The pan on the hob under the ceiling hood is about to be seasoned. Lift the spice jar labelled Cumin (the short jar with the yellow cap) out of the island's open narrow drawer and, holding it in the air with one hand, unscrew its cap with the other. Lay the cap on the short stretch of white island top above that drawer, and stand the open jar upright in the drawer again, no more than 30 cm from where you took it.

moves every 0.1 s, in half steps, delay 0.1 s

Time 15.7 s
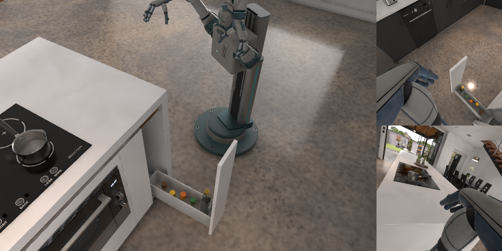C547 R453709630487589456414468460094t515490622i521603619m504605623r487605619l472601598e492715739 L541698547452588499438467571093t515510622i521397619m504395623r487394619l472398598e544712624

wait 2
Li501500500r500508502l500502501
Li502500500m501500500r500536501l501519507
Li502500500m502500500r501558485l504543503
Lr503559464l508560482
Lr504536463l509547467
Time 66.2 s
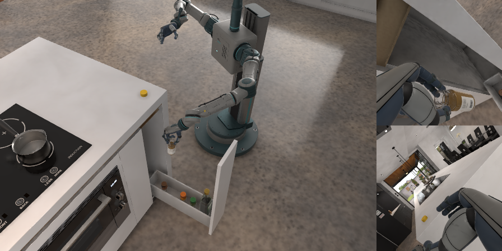C547 R467740638518514403402500482062t515509622i522585623m504586623r488586619l472588605e486756773 L475826513491595471595500468027t515475621i524433623m506434623r492472565l483469556e573767561

hold
hold
hold
hold
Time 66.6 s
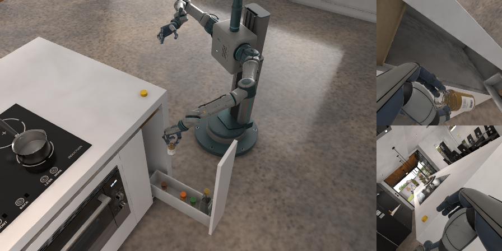C547 R467740638518514403402500482062t515509622i522585623m504586623r488586619l472588605e486756773 L475826513490595470595500468027t515475621i524433623m506434623r492472565l483469556e573767561

R500504500 L500502500
R500510500e500512500 L500510500e502516500
R500518500e500520500 L500518502e502526500
R500526500e500528500 L500526500e502530500
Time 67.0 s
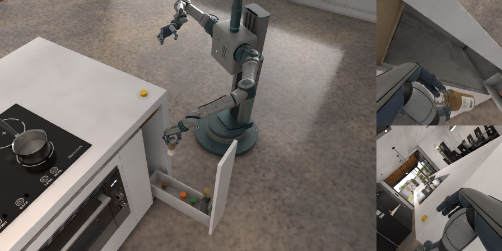C547 R467742638518514403402500482062t515509622i522585623m504586623r488586619l472588605e486758773 L475829513490595470595500468027t515475621i524433623m506434623r492472565l483469556e573770561

R500532500e500532500 L500530500e500532500
R500540500e500540500 L502540500e500540500
R500544500e500544500 L500544500e500544500
R500550500e500548502 L500550500e500546500
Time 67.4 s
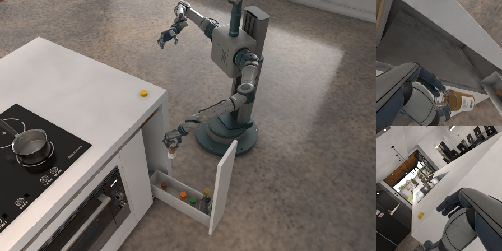C547 R467751638518514403402500482062t515509622i522585623m504586623r488586619l472588605e486767773 L475837513490595471595500468027t515475621i524433623m506434623r492472565l483469556e573779561

R500554500e500548502 L500552502e500546500
R500550500e500546502 L500550502e500546500
R500544500e500544500 L500544500e500544500
R502544500e500544500 L500542500e500544500
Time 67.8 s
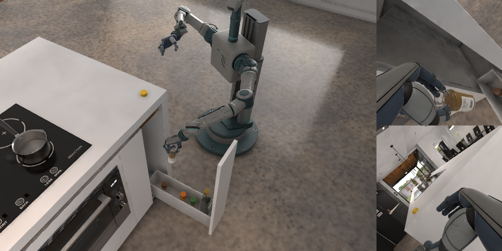C547 R466762638518514403402500482062t515509622i522585623m504586623r488586619l472588605e485777773 L475849513490595470595500468027t515475621i524433623m506434623r492472565l483469556e573789561

R502544500e500544500 L500542500e500544500
R500542500e500544500 L500542500e500542500
R500544500e500544500 L500542500e500542500
R500546500e500544500 L500542500t501490498i499508498m500506498e500544500
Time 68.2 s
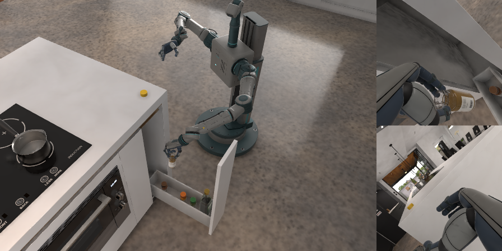C547 R467772638518514403402500482062t515509622i522585623m504586623r488586619l472588605e485787773 L475858513490595470595500468027t515475621i524433623m506434623r492472565l483469556e573799561

R500544500e500544500 L500542500e500544500
R500540502e500544500 L500540500e500544500
R500538500e500540500 L500538500e500540500
R500542500e500540500 L500540500e500540500
